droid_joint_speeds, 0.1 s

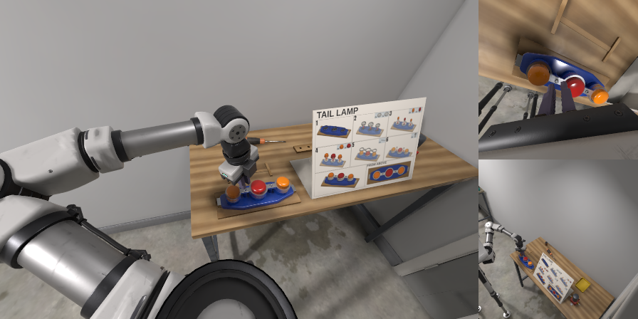R joints -64 109 78 135 67 75 -113, 566 -82 103, 2 -17 -99, 66 -74 14, 12. Torso joints 541. Base. Camera 250 -13 535, 69 -11 -71, -16 -99 0

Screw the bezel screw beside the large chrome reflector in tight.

[0.29, 0.02, 0.06, -0.06, 0.11, 0.35, -1.61, 0.89, 0.001, 0.000, 0.000, 0.00]
